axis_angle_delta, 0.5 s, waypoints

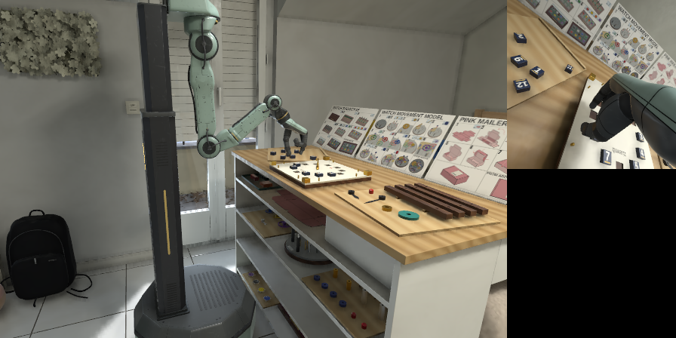R 495 -45 82, 0 -1 -100, 99 -12 0, 21, tips 20 29 148, 20 86 150, 8 53 89, -14 48 80. Base. Camera -206 -1314 371, 35 90 -25, 93 -36 0

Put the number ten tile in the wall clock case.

position: 3.3 10.5 0.3; rotation: 0.02 -0.03 -1.00 10.9; gripper: 1.6; thumb: 0.0 0.2 0.0; index: 0.0 -0.3 0.0; middle: 0.0 -0.1 0.0; ring: 0.0 0.0 -0.1
base: 0.0 0.0 0.0
